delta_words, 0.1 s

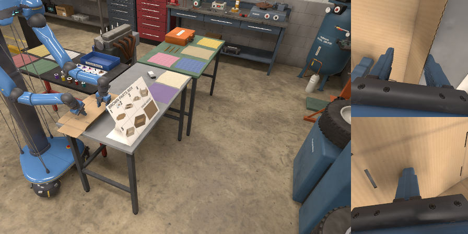R -608 1077 1336, 19 88 43, 35 -47 81, 0. L -468 1026 1359, -15 99 6, 91 16 -37, 60. Base. Camera 1093, 4 62 78, 100 -6 0

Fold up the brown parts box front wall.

R right 1 down 8 tipaway 0 open 1 L left 14 up 3 away 7 tipnear 1 tipright 2 close 1
